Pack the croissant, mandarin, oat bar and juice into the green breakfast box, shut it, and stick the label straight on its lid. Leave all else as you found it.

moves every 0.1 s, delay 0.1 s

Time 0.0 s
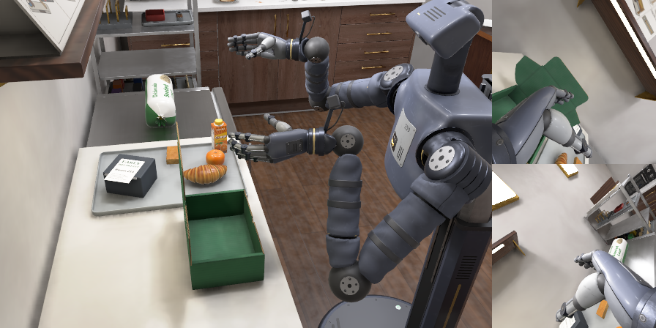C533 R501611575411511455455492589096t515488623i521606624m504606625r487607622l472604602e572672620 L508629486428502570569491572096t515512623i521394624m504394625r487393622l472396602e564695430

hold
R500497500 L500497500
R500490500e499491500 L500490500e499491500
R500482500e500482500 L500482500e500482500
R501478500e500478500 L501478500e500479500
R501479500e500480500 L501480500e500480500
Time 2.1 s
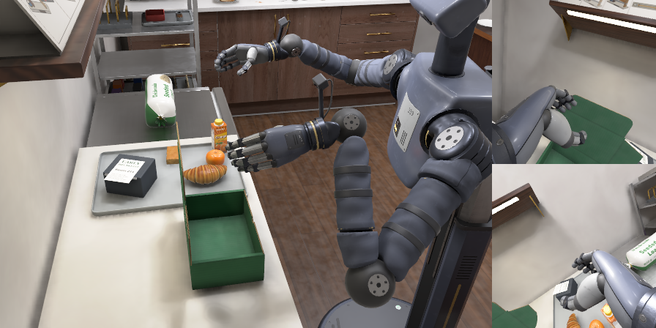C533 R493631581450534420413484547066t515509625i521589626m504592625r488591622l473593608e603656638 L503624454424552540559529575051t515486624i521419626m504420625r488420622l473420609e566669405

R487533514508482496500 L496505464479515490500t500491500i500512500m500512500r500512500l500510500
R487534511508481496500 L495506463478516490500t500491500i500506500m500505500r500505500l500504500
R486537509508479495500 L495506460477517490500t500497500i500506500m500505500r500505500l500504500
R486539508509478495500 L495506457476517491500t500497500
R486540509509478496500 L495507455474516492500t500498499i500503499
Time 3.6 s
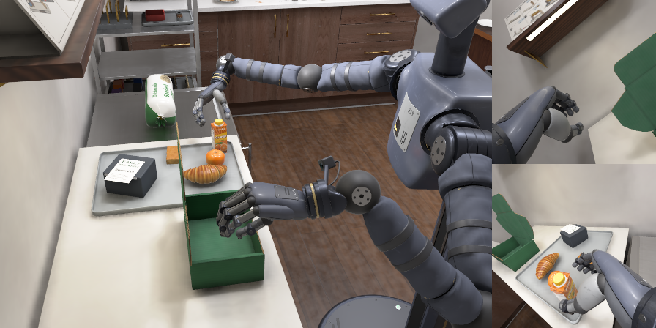C533 R479678594531564430409500460072t515504624i521590625m504590625r488591622l472592608e560651614 L501634404436576497576564504022t515472624i521435625m504435625r488434622l472432609e607663379

R500502499 L500501500
R503509494
R506517488t500505500i500495500m500496500r500496500l500496501
R507520487500501500500i500494500m500495500r500495500l500495501
R506519489t500505500m500495500r500495500
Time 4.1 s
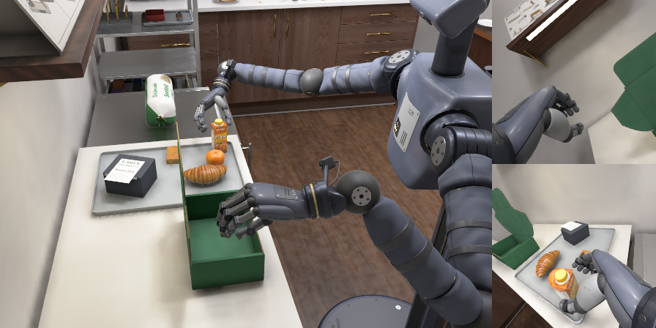C533 R481684590531564430408500460067t515506624i521587625m504588625r488589622l473589609e563655615 L501634404436577497576564504022t515472625i521435625m504435625r488434622l472432609e607663379

R504517490t500505500m500499500
R503514491t500501500
R502508494m500499500
hold
hold
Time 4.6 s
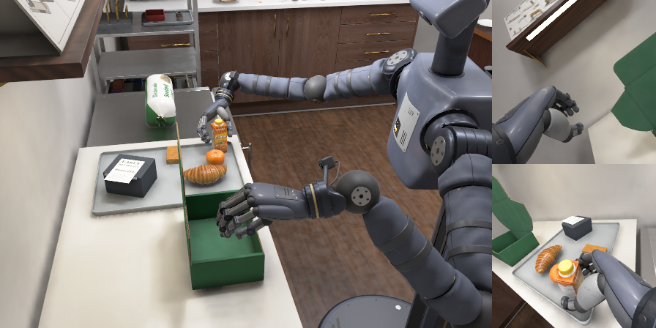C533 R483691586530564430408500461060t515510624i521584625m504585625r488585622l472587609e567661615 L500634404436577497577564504022t515472625i521435625m504435625r488434622l472432609e607663379

R500500501t500504500i500495500m500496500r500496500l500496500
Rt500505500m500495500r500495500l500495500
Rt500505500i500495500m500495500r500495500l500495500
Rt500504500i500495500m500495500r500495500l500495500
Rt500504500i500495500m500495500r500495500l500495500
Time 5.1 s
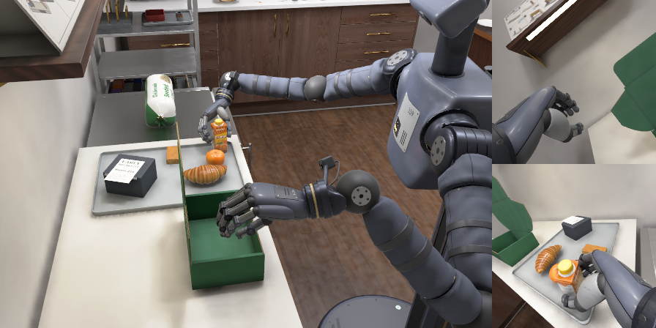C533 R482691586530564430408500461050t515514624i521579625m504579625r488580622l472582609e567661615 L500634404436577497577564504022t515472625i521435625m504435625r488434622l472432609e607663379

Rt500504500i500495500m500495500r500495500l500495500
Rt500504500i500495500m500495500r500495500l500495500
Rt500503500i500499500m500499500r500495500l500495500
Rt500509499i500497500m500499499l500497500
R501500500t501516498i500495499m500498499
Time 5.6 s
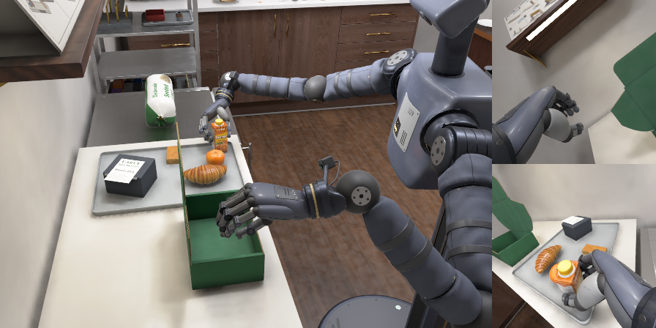C533 R482691586530564430408500461044t515516625i521575625m504575626r488572622l472573609e567661615 L500634404436577497577564504022t515472625i521435625m504435625r488434622l472432609e607663379

Rt501516497i500493499m500496499r500498499
Rt501517497i500491499m500494499r500497499l500498500
Rt500516497i500490499m500493499l500497500
Ri499490498
hold
R500498500
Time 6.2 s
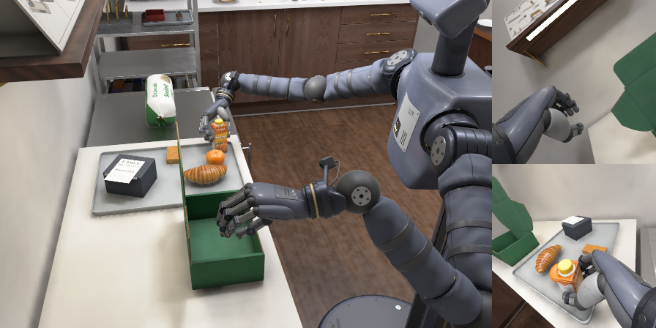C533 R483691586530564430408500461041t516519624i521574626m504575626r487571621l472570609e567662615 L501634404436577497577564504022t515472625i521435625m504435625r488434622l472432609e607663379

R500486500
R500473498500500501500
R501468490501498507500
R502472480502495514500
R502481473503493519500e510507504
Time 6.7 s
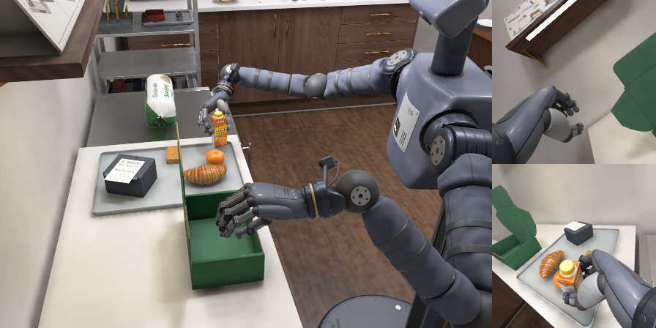C533 R483682584528566430409496460041t515519624i520574625m504574626r487571621l472570609e568660617 L500634404436577497577564504022t515472625i521435625m504435625r488434622l472432609e607663379

R502490468503493521500e510511501
R502495465504492522500e509514497
R502495463505492523500e506514494
R502496460506491522500e503513492
R503497457507491521500e499512490
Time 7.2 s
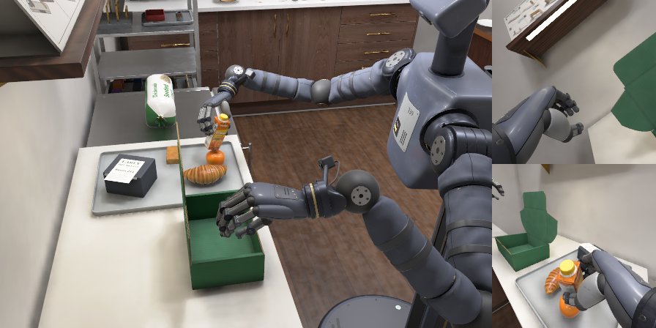C533 R483676567508579439423465446041t515518624i520574625m504574626r487571621l472570609e573666617 L500634404436577497577564504022t515472625i521435625m504435625r488434622l472432609e607663379

R502497454508490521500e496510488
R502498453509490520500
R502498451509490520500
R502499450510490520500
R503498450511490519500
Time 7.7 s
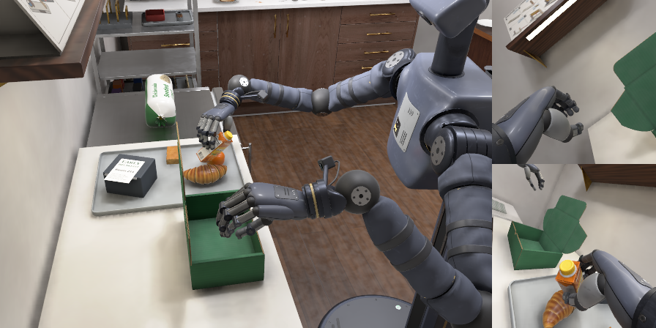C533 R483676542485586451453450427041t515518624i520574625m504574626r487571621l472570609e570672610 L500634404436577497577564504022t515472625i521435625m504435625r488434622l472432609e607663379

R503498451512490518500
R503497452513490518500
R503498453514489517500
R504497454514489516500
R504497456515490516500
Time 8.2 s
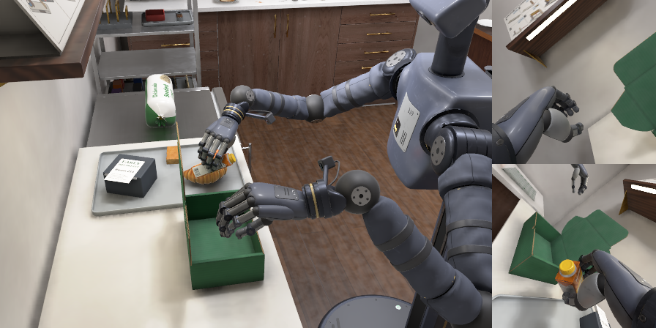C533 R484675515463587467486459410041t515518624i520574625m504574626r487571621l472570609e562672598 L500634404436577497577564504022t515472625i521435625m504435625r488434622l472432609e607663379

R504496457516490515500
R505496458517490514500
R505498460517491514500
R505503464515492513500
R503512476510494509500
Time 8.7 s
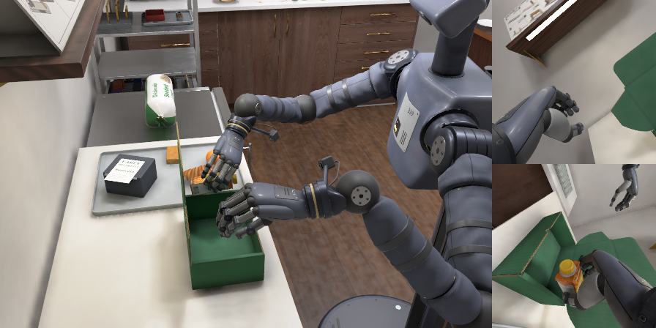C533 R486674492443581484512489401041t516518624i520574625m504574626r487571621l472570609e551665583 L500634404436577497577564504022t515472625i521435625m504435625r488434622l472432609e607663379

R502519488505497504500
R501515497501499501500
hold
hold
hold
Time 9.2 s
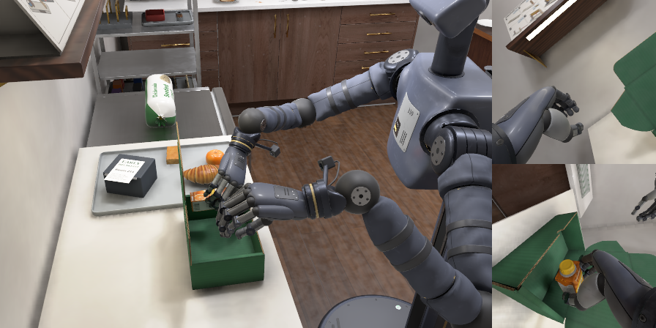C533 R486680485437577488518500402041t516518624i520574625m504574626r487571621l472570609e550665578 L500634404436577497577564504022t515472625i521435625m504435625r488434622l472432609e607663379

hold
R501499500
R501506500
R501518500
R501527500t499516497i500491499m500494498r500500501
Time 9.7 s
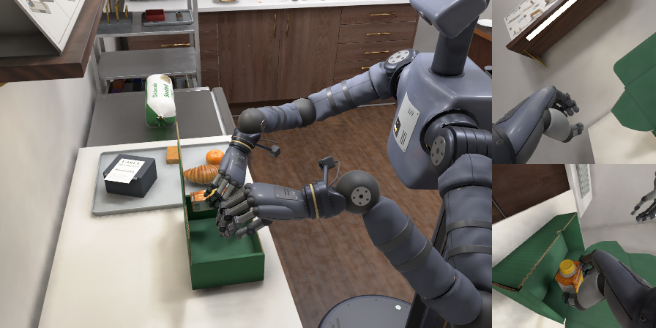C533 R486681485437577488518500402041t516518624i520574625m504574626r487571621l472570609e550666578 L500634404436577497577564504022t515472625i521435625m504435625r488434622l472432609e607663379

R500532500
R500531500
R501525500i500491498r500498500
R501520500
R501516500
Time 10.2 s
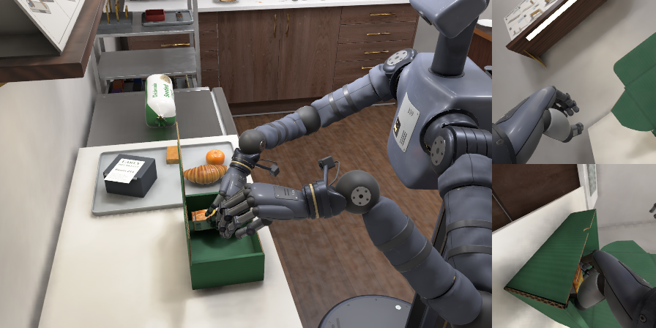C533 R486697485437577488518500402041t515518624i521574626m504574626r487571622l472570609e554673578 L500634404436577497577564504022t515472625i521435625m504435625r488434622l472432609e607663379

R501510500t499508499i500496499m500497499r500499500
Rt500501500i500500501m500500501r500501500
R500501500t500499500i500502500m500502500r500502500l500502500
Rt500498500i500503500m500503500r500503500l500503500
Rt500497499i500503499m500504499r500504500l500505500
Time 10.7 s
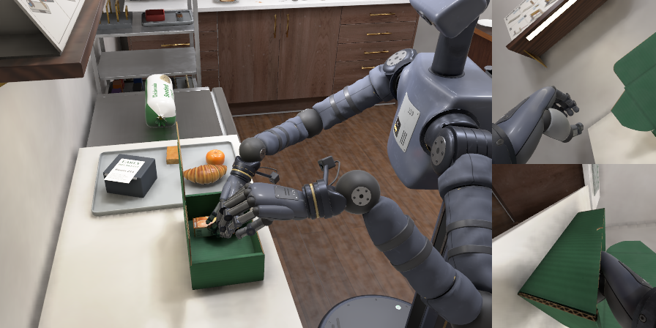C533 R487702485437577488518500402044t516517625i521576626m504576626r487571622l472570609e556674578 L501634404436577497577564504022t515472625i521435625m504435625r488434622l472432609e607663379

Rt500494500i500506500m500506500r500508500l500510500
Rt500495500m500505500r500509500l500511500
Rt500498500i500503500m500502500
hold
hold
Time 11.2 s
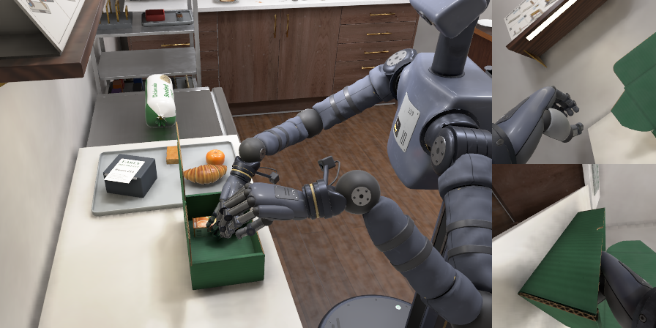C533 R487702485437577488518500402056t515511624i521582626m504582626r487582622l472583609e556674577 L500634404436577497577564504022t515472625i521435625m504435625r488434622l472432609e607663379

hold
hold
R500484500
R500469500
R500462501
R500461503500501500500t500497500i500503500m500503499r500503499l500504500
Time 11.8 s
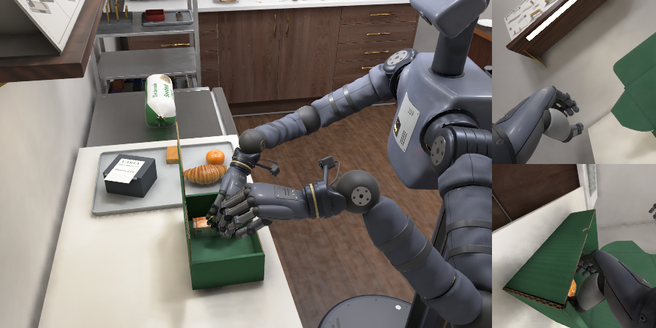C533 R487694485437577488518500402055t515512624i521582625m504582626r487582622l472584609e554672578 L500634404436577497577564504022t515472625i521435625m504435625r488434622l472432609e607663379

R499463511499504497500t500488500i500512500m500512499r500512499l500511498
R499469522498509493500t500486500i500514500m500514500r500514500l500512497
R498483536497514490500
R497495546496518487500
R497501550495519486500
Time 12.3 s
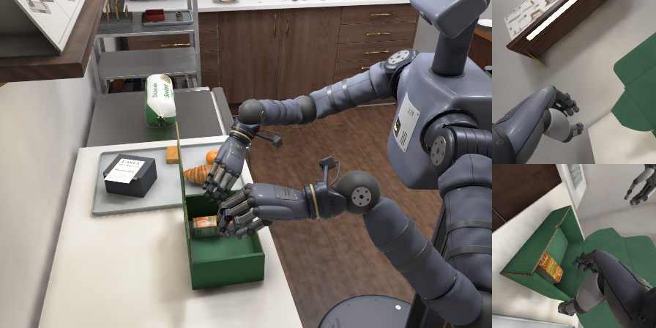C533 R486679497445583495501495400083t515498624i521596625m504596626r487597622l472596607e551666583 L501634404436577497576564504022t515472625i521435625m504435625r488434622l472432609e607663379

R496502551495519486500
R495503551496519486500
R493502550496519486500
R492503550496519486500
R492504551496518487500
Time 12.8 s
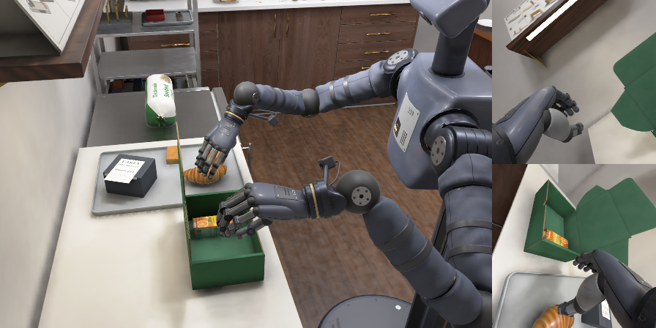C533 R484680526469595503463491407084t515497624i521596625m504596626r487597622l472596606e557666597 L501634404436577497577564504022t515472625i521435625m504435625r488434622l472432609e607663379

R493505551496516488500
R494506551497515489500
R495506551497514490500
R496507550497513491500
R497507545498512492500
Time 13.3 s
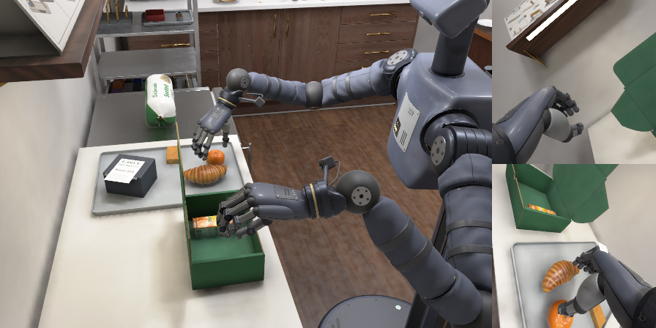C533 R481684554492600502436496423084t515497624i521596625m504596626r487597622l472596606e563664608 L500634404436577497577564504022t515472625i521435625m504435625r488434622l472432609e607663379

R498506537498510493500
R499503521499505496500
R500501507
hold
hold
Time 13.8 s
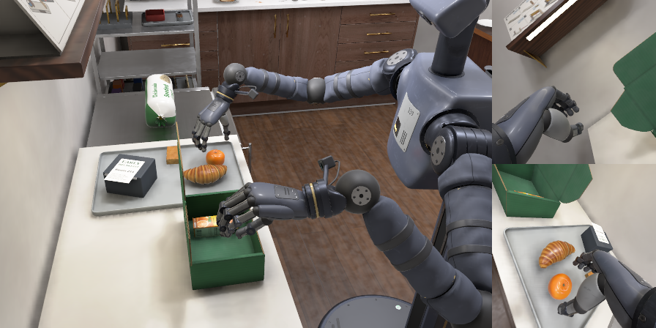C533 R480686567500600500428500431084t515497624i521596625m504596626r487597622l472596606e566663613 L500634404436577497577564504022t515472625i521435625m504435625r488434622l472432609e607663379

hold
hold
R500511499
R499523499t500505500i500496500m500496500r500497500l500497501
R500526499i500495500r500496500
R500524500t500502500i500499500m501500500r500496500
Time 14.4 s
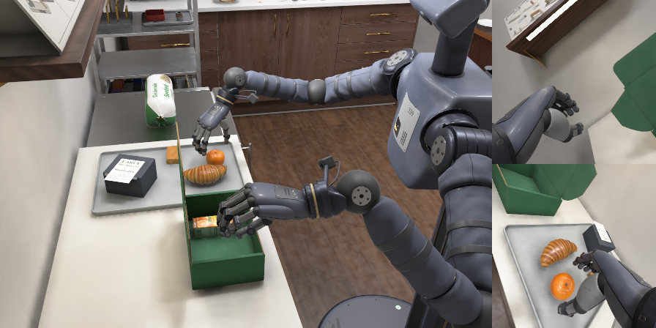C533 R480691567500600500428500431082t515498624i521595625m504595626r487596622l472595607e567664612 L501634404436577497577564504022t515472625i521435625m504435625r488434622l472432609e607663379

R500521500t500506501i500497501m500499500
R500517500t499501500i500499500m500498500
R500509500
hold
Rt500499500
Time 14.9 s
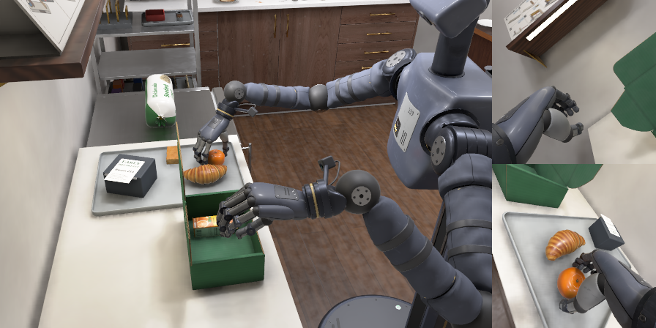C533 R480701567500600500428500431073t515503625i521591626m504592626r487593622l473590609e569668611 L500634404436577497577564504022t515472625i521435625m504435625r488434622l472432609e607663379

Rt500504500i500496500m500496500r500497500l499497500
Rt500505500m500495500r500496500l499496500
Ri500495500m500495500r500496500l500497500
Rt500504500i500495500m500495500r500496500l500501499
Rt500504500i500495500m500495500r500496500l499503498
Rt500504500i500495500m500495500r500495500l499504498
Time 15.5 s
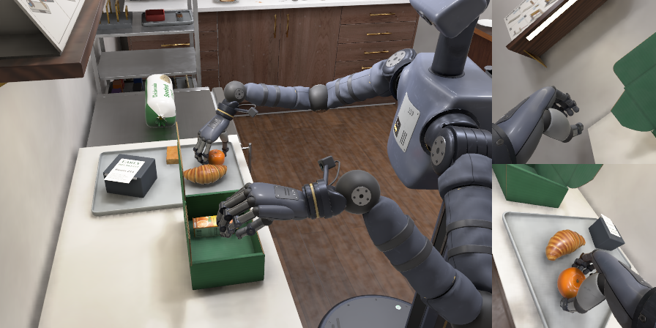C533 R480701567500600500428500431063t515508624i521586625m504586626r487588622l474582611e569668611 L500634404436577497577564504022t515472625i521435625m504435625r488434622l472432609e607663379

Rt500504500i500495500m500495500r500495500l499508498
Rt500499500i500495500m500495500r500495500
Rt500502500i500499500m500499500r500493500
Rt500508500i500499500
Rt501514499i500497499m500500499
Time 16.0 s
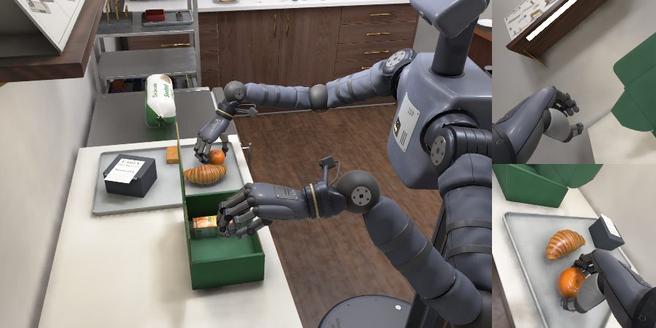C533 R480701567500600500428500431057t515508624i521580626m504580626r487580622l473590609e569668611 L500634404436577497577564504022t515472625i521435625m504435625r488434622l472432609e607663379

Ri500495499m500498499
Rt501512499i500493499m500495499r500498500
R500500500i500492500m500493499
Ri500492500
Rm500495499
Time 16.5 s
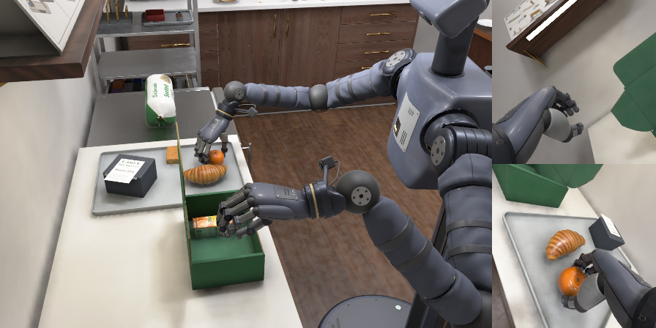C533 R480701567500600500428500431053t515513624i521581625m504581625r487575622l473590609e569668611 L500634404436577497577564504022t515472625i521435625m504435625r488434622l472432609e607663379

hold
R500498500
R500486500
R501473498e495488505
R502468487500499500500
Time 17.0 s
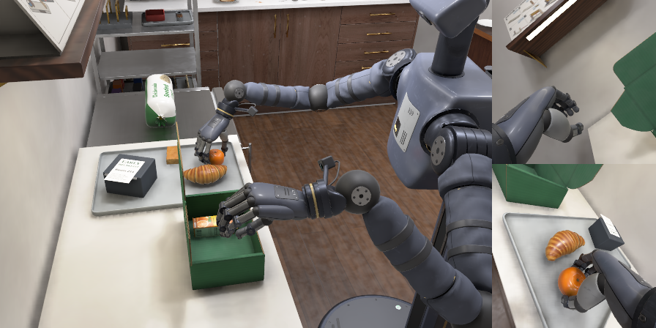C533 R480698567500600500428500431053t515512624i521581625m504580625r487575622l473590609e568667612 L500634404436577497577564504022t515472625i521435625m504435625r488434622l472432609e607663379

R505471475500497500500
R506479462500496500500
R507487454500495500500
R508490451500495500500
R508491451499495500500
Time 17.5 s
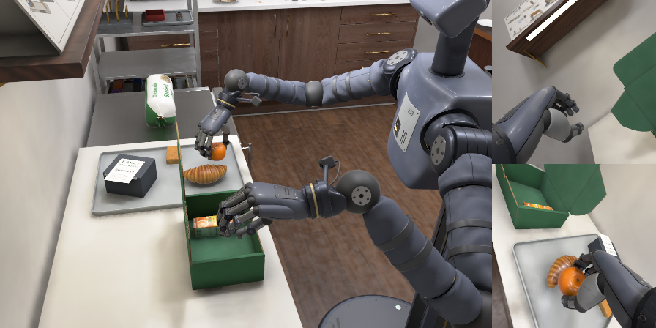C533 R483686551500600500432500427053t515512624i521581625m504580625r487575622l473590609e562664608 L500634404436577497577564504022t515472625i521435625m504435625r488434622l472432609e607663379

R508491451499494500500
R509491451500494500500
R509490452500493500500
R509490452500492500500
R510488452500489500500
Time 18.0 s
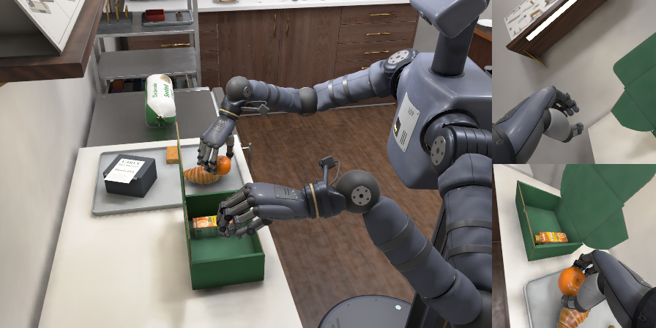C533 R488681524500600500441500419053t515512624i521581625m504580625r487575622l473590609e554664594 L500634404436577497577564504022t515472625i521435625m504435625r488434622l472432609e607663379

R511488452499487500500
R511489453499488500500
R512492453500490500500
R512493452500493500500
R511495451500495500500
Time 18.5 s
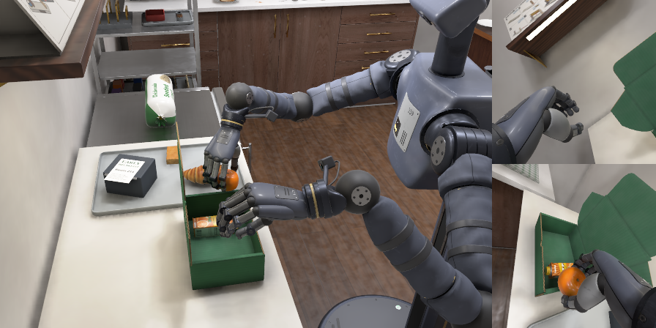C533 R494675498500600500459500409053t515513624i521581625m504580625r487575622l473590609e547660577 L500634404436577497577564504022t515472625i521435625m504435625r488434622l472432609e607663379

R510497452499496500500
R510500456499496500500
R507509470
R504516484500499501500e501501494
R502513495e500500502
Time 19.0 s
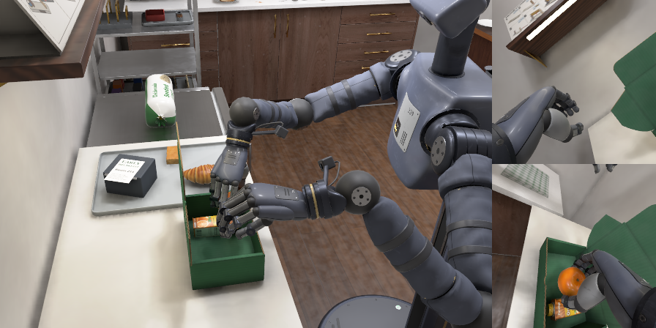C533 R500675474500600500466500406053t515513624i521581625m504580625r487575622l473590609e545658559 L501634403436577497577564504022t515472625i521435625m504435625r488434622l472432609e607663379

hold
hold
hold
R500511500
R500524501
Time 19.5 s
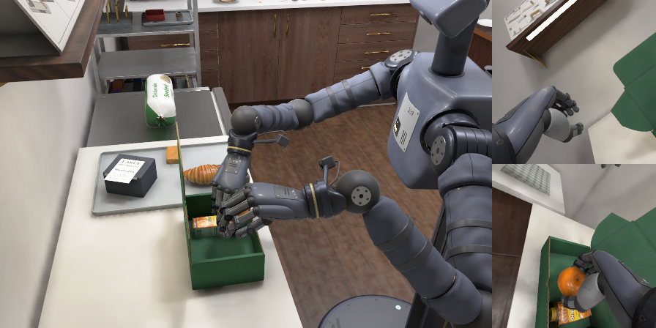C533 R500679472500600500467500406053t515513624i521581625m504580625r487575622l473590609e545658560 L500634404436577497577564504022t515472625i521435625m504435625r488434622l472432609e607663379

R501532502
R501533501
R501529501t499511499i499493499
R500522500
R500516500
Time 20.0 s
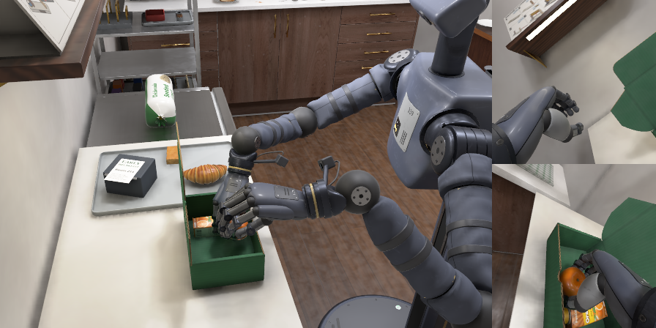C533 R500695473500600500467500406053t515513624i521581625m504580625r487575622l473590609e548665561 L500634404436577497577564504022t515472625i521435625m504435625r488434622l472432609e607663379

R501513500t500508500i500495500m501497500
R500508501t501503500i500498500m500499500
Rt501499500i500501500m500501500r500501500l500501500
Rt500498500i500502500m500502500r500503500l500502499
R501499500t500497500i500503500m500503500r500504500l500504499
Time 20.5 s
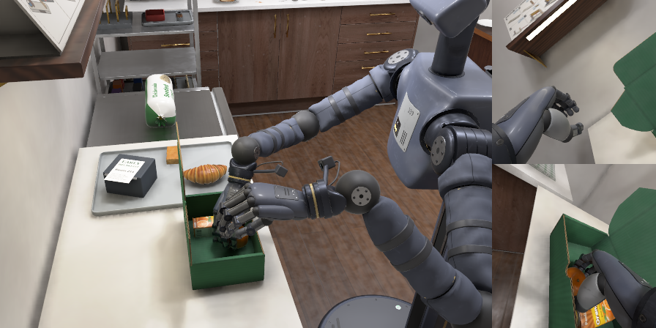C533 R500701473500600500467500406055t515511625i521581625m504581626r487575622l473590609e550668561 L500634404436577497577564504022t515472625i521435625m504435625r488434622l472432609e607663379

Rt500496500i500504500m500504500r500505500l500505498
Rt500494500i500506500m500506500r500512500l499506498
Rt500496500l500502499
Rl500498501
R500500500l500496502
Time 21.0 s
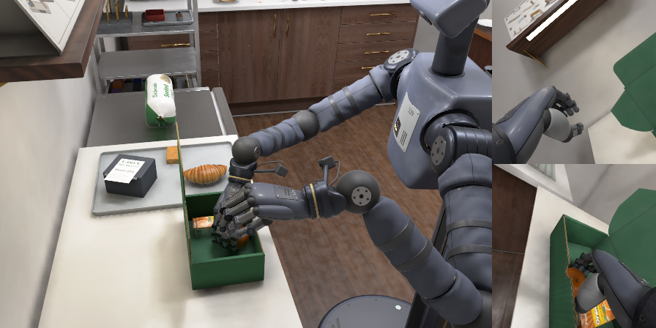C533 R500700473500600500467500406068t514505625i521588625m504588626r487587622l472595607e550668561 L501634404436577497577564504022t515472625i521435625m504435625r488434622l472432609e607663379

Rt501500500
hold
hold
R500485500
R500470500
R500462500
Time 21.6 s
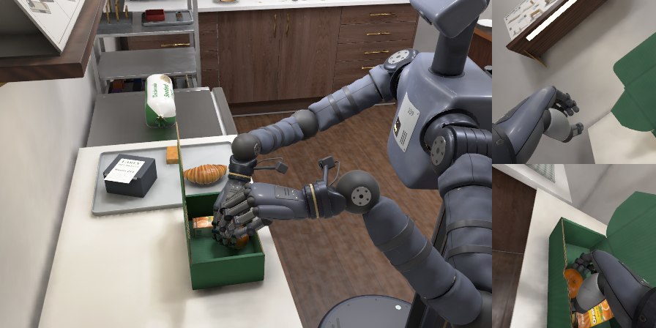C533 R500696473500600500467500406069t515504625i521589625m504588626r487589622l472591609e549667561 L500634404436577497577564504022t515472625i521435625m504435625r488434622l472432609e607663379

R499462503500501500500r500499500l500499500
R495466513501505501500t500505500i500498500m500499500
R491473525502510503500t500501500i500499500
R486485536503515504500t500504500i500498500m500498500
R483496544504517505500t500499500i500501500m500500499l501499501e501498531
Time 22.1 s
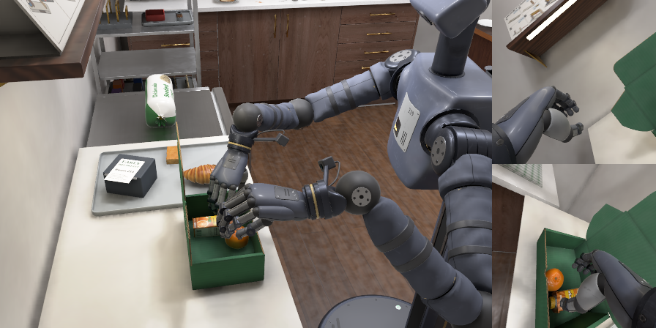C533 R497678480496600502457500410066t515507625i521588625m504588626r487588622l472590609e545659564 L500634403436577497577564504022t515472625i521435625m504435625r488434622l472432609e607663379

R482502546503517505500i500501500m500501500e504501532
R481503545503516505500m500501500l500500501e505501529
R480503545503514505500
R479502545503512504500
R478502544502510503500i500499500
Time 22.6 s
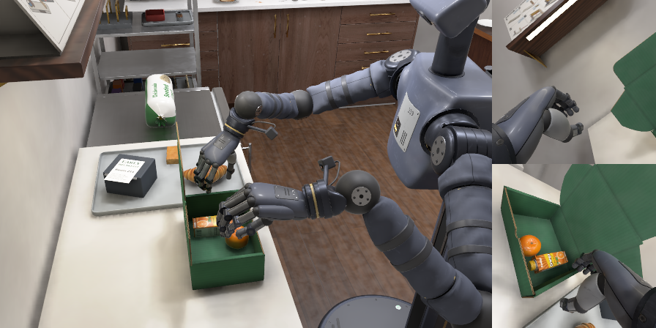C533 R486679505489599510432499427067t515506625i521588625m504588625r487588622l473589609e547659581 L500634404436577497577564504022t515472625i521435625m504435625r488434622l472432609e607663379

R478503544502508503500
R478503544502507502500
R477503544501507502500
R476503544501507503500
R476504544502508503500
